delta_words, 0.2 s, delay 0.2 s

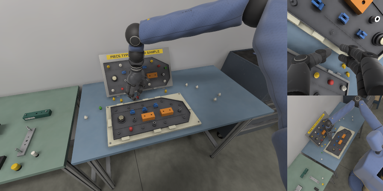R -46 526 563, -4 100 -4, -66 -6 -75, 18, tips 0 -21 176, 15 20 178, -15 20 178. Head -2 43. Camera 595, 0 68 73, 100 0 0

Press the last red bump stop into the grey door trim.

R right 6 down 9 away 51 cw 18 tipleft 1 open 1t500500500i500500500m500500500
